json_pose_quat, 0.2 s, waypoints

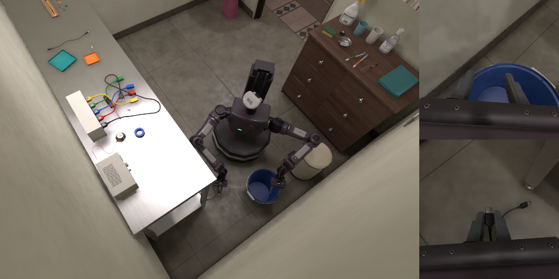R 577 -79 123, 64 8 -77, 14 -99 0, 17. L 536 331 351, 65 0 -76, 0 -100 0, 52. Base. Camera 1175 -167 2400, -42 -4 -91, -23 97 6
{"right": {"position": [0.577, -0.079, 0.123], "rotation": [0.021, -0.938, -0.065, -0.341], "gripper": 0.017}, "left": {"position": [0.536, 0.331, 0.351], "rotation": [0.000, 0.939, 0.001, 0.344], "gripper": 0.052}, "base": [0.000, 0.000, 0.000]}

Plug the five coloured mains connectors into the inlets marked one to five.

{"right": {"position": [0.577, -0.080, 0.123], "gripper": 0.012}}
